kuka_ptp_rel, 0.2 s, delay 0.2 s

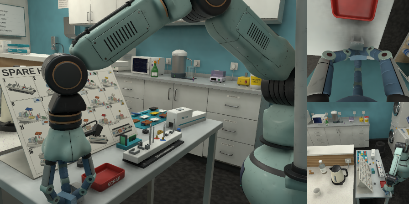R joints -58 47 75 -8 54 -93, 309 518 24, 0 0 -100, -91 42 0, 17, tips 0 -16 145, 13 6 144, -17 10 146. Torso joints 278. Base. Camera -75 800 327, 53 -82 -22, -83 -55 4

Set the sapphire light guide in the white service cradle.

PTP_REL {A1 -0.20, A2 -0.84, A3 -0.55, A4 0.12, A5 1.39, A6 -0.03}
GRIP(2.1)
